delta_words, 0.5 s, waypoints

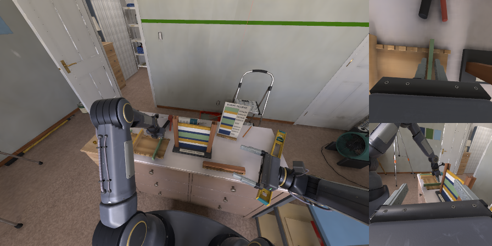R 214 429 246, -87 7 48, 46 -18 87, 110. L -176 668 574, 7 94 34, 98 0 -21, 19. Base. Camera 740, 0 68 73, 100 0 0

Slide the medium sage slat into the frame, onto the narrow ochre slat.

R right 0 tipaway 0 L right 3 down 41 away 14 B500500500
